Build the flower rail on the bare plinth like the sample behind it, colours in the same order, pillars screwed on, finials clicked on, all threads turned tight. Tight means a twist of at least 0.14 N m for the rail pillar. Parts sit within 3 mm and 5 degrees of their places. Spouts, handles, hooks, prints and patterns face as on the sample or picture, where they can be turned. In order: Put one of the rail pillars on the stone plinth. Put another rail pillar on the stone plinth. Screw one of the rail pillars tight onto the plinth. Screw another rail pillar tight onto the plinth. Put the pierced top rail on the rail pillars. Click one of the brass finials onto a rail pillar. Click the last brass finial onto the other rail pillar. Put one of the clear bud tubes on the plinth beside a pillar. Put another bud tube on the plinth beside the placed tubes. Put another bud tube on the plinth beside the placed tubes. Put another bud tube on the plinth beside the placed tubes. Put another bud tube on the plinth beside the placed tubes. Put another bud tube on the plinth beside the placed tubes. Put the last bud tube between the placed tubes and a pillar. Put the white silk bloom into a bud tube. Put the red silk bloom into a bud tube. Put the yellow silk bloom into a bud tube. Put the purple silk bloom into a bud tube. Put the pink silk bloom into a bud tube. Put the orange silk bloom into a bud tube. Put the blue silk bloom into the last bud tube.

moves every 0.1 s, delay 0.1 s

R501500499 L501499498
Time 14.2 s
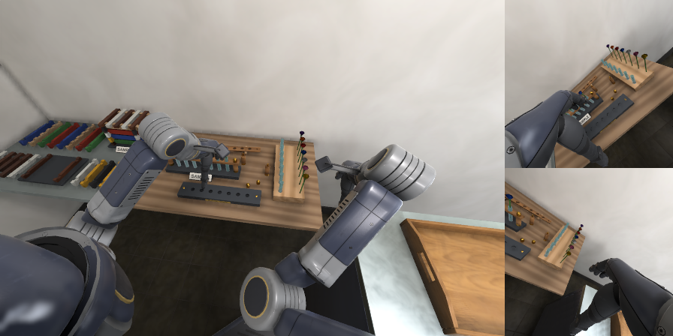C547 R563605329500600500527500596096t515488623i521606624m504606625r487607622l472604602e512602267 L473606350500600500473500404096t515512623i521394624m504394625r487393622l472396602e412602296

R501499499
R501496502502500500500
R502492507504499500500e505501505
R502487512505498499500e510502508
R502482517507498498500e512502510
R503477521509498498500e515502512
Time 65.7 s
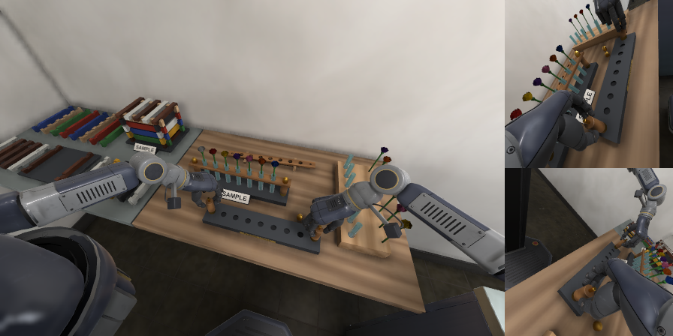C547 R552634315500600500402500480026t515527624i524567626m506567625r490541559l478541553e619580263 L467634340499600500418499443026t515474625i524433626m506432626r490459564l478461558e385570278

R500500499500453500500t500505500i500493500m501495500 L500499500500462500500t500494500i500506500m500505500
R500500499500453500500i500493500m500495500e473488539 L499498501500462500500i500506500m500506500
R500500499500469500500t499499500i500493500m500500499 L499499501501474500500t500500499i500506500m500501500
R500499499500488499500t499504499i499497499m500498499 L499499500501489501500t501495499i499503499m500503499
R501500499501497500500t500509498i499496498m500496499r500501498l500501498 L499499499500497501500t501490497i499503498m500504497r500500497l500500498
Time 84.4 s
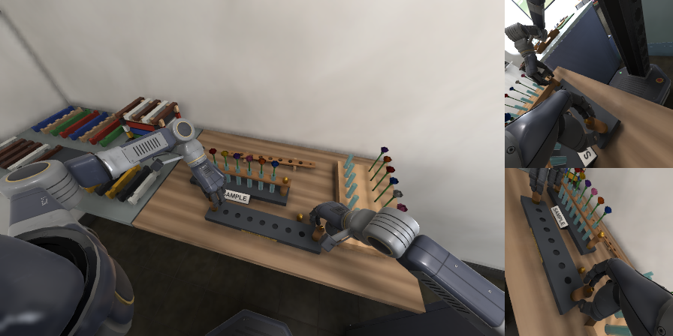C547 R553633315500600500469500595031t515524624i524569625m506569626r490540566l479539560e620596239 L470633343500600500425500567030t515476624i524431625m506431625r490460566l479461560e403573306

R500501499500493500500t500502500m500498500r499500500l501500500 L500500498500493500500t500498500i500502500m500502500r500499500l501500500
R501500499500495500500t500503500i500499500m500499500r499500500 Lt500497500r500500499l500500499
Rt500499500i500501500r500500501 L500499499t501493499i500503500m500503500r500500497l500499498
Ri500499500 Lt500501500i500501500m500500501r500500501l500500501
Rt500503500i500496500m500496500 Li500503500m500503500r500500501l500500501
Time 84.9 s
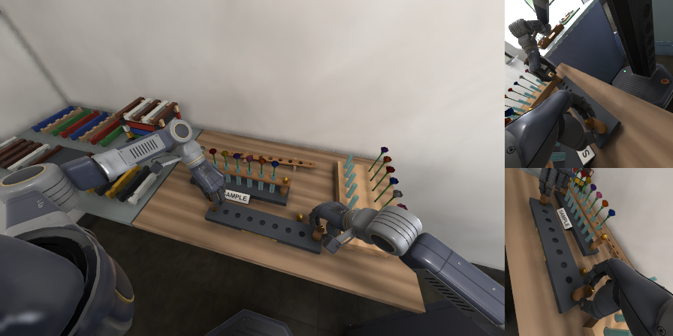C547 R553633315500600500463500593026t515527624i524568625m506567625r490540566l479539560e621595239 L470633342500600500421500562022t515471624i524434625m506434625r490460564l478461558e402574305

R500500499 Li500504500m500505500
Rt500504500i500496500m500495500 L500500499
R500500499t500499500i500496500m500498500 Li500504500m500505500
Rt500501500i500499500m500499500 Lt500498500i499500500m500501500
Rt500506499i499498499m500498499r500500498l500500499 Lt500494499i499502499m500502498r500500499l501500499
Rt501510498i499497499m500496498r500500497l500500497 L499500499t501491498i499503499m500504498r500500497l501500497
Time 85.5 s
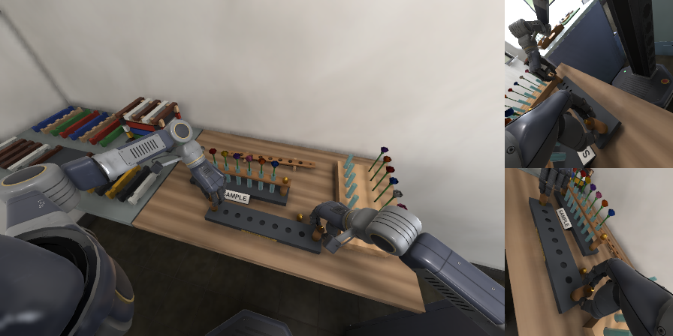C547 R553634316500600500463500593021t515528624i524564626m506564626r490540566l479539560e620595239 L470634342500600500421500562021t515473624i523437625m506438626r490460566l478461560e402574305

Rr500500497
Rt501509498i500495499m500495499r500500497l501500497 Lt501493498i500505499m500505498r500500497l501500497
R500500499500499500500r500500497 L500499499500499500500r500500497
Rr500500497l501501498 Lr500500497l501500498
R500500499500499500500r500500497l500500498 L500499499500499500500r500500497l500500498
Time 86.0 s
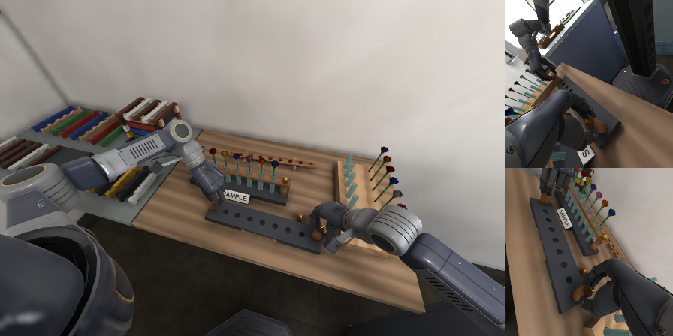C547 R553634315500600500462500592018t516530624i524564625m507563625r490540561l479539556e621595239 L470634342500600500421500561018t515471624i524438625m506438625r490460561l479461555e402574305

R499500499500502500500 L500499499500502500500
R499500499500517500500r500501497l500500498 L499499499501517500500r500499497l500500498
R500500499500531500500 L499499499501531500500e521492523
R500500499501525500500 L500499499500524500500
Ri499497499m499495498r499501499l500501499 Lt497493498m500503499r499499499l500499499
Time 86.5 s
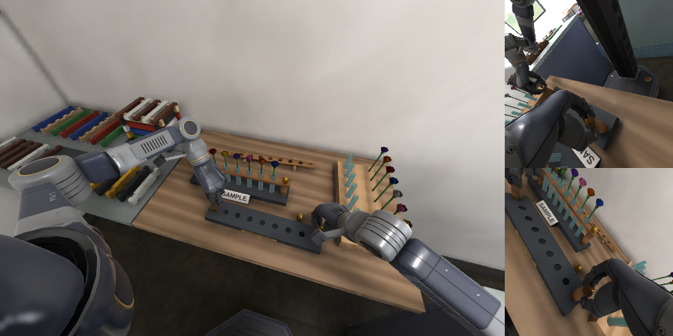C547 R553634315499600500489500599018t513530624i524563625m507563626r490541558l479539553e617600241 L470634342501600500441500581018t518471624i524437625m506439625r491459558l479461553e406573309

L499499499500502501500
Rt505509498r500501499l500501499
L499499498500500500500r500499499l500499499
hold
Ri499496499m500496498r500501499l500501499
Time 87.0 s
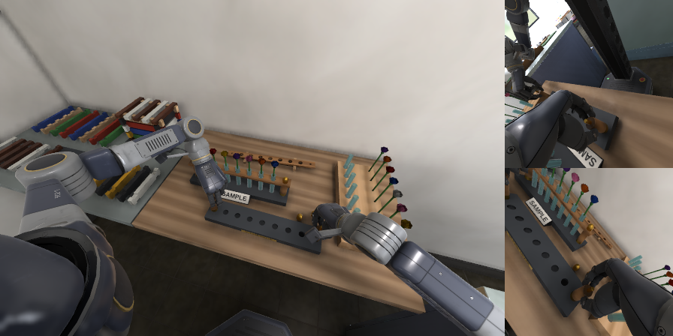C547 R553634315500600500493500600018t513530624i524563625m506562625r490542556l478541551e615602241 L470634342500600500444500583018t515471624i524437625m506439625r490458556l478459551e408572311

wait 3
R499500499
hold
Rt506509498
hold
hold
R499499499500501500500t506517495i498492498m500492497r499500501l501500501 Lt500486496i498510497m500506498r500499501l500500501
R499499499500503500500t506527490i497488496m500488495 L499500498500503500500t501476492i498515495m500510496
R499500499500511500500t507530487i497486494m499486493 L499500499500511500500t502472490i497516494m500512495r500499500
R499499500500519500500t507531487i497485494m499485493e488510514 L498499499500519501500l500499499
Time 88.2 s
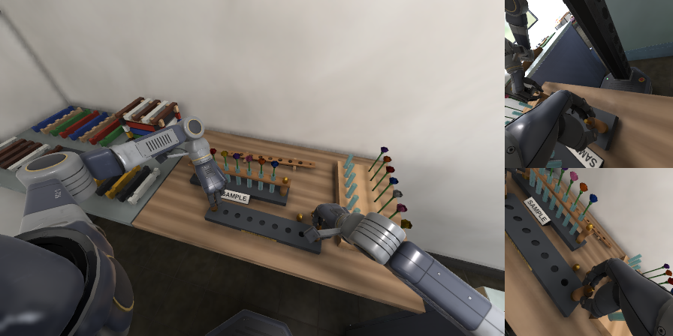C547 R552634315500600500500500600016t514531624i523562625m506562625r490542557l478542551e614603243 L470634343501600500450500587016t516470624i524438625m506440625r490457557l478459552e409572312

R500499500500524500500r500501499 L498500498500523501500i497516494
R500499500500525500500t509530487i498485495l500500499 L498500498500525501500t499473489
R500499499500524499500t510531487 L497500498500523500500t497473489i498517493e516495512
R500499499500520499500 L497500499500520500500
R499499499500512500500 L497500499500512501500
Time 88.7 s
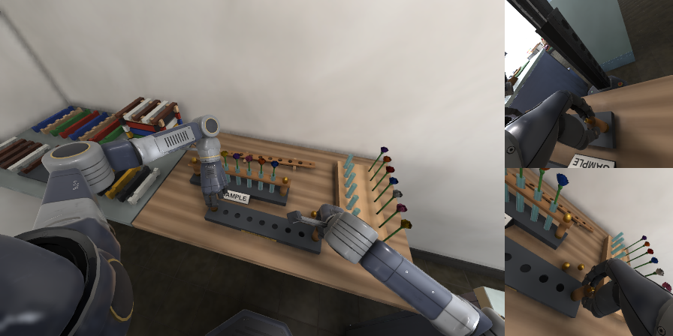C547 R552634315500600500540500592015t510532624i525562625m506561625r490543556l478542551e604610251 L470634342501600500489500599015t521469624i523437625m506441625r490457556l478458551e417570318

Rt514530487 Lt493473489m499510495
hold
hold
R499499500500490500500t512523491i497488496m499489495 L497500499500490501500t495480493i499513496m500507497
R499499500500479500500t504508498i499496499m500496499e519488486 L498500499500479501500t498493498i500504499m501502499e487503491
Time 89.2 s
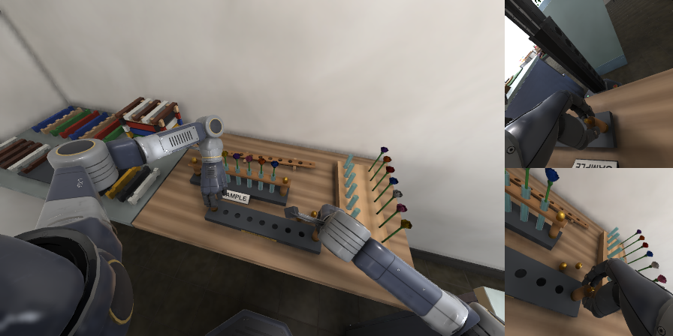C547 R553634315500600500538500592015t511532624i525562625m506561625r490543556l478542551e605610251 L470634342500600500486500599015t519469624i523437625m505441625r490457556l478458551e417570318

R499499500500473500500t499500500i500501500m500501500 L498500499500473500500t501501500i500499500m501500500
R499499499500473500500t498499500i500502500m501503500 L498500498500473500500t502502500i499498500m500499500
R499500499500482500500t498498499i500503499m500505500 L499500499500482500500t503502500i499497500m500498500
R499500499500493500500t504507499i499498500m500498500r500497510l501497509 L499500499500492500500t497494499i501502499m501502499r500503510l501503509
R500500499500498500500t506519495i498491498m500491497r500497508l501498507 L499500499500497500500t497483496i500508498m501508497r500502507l501503507
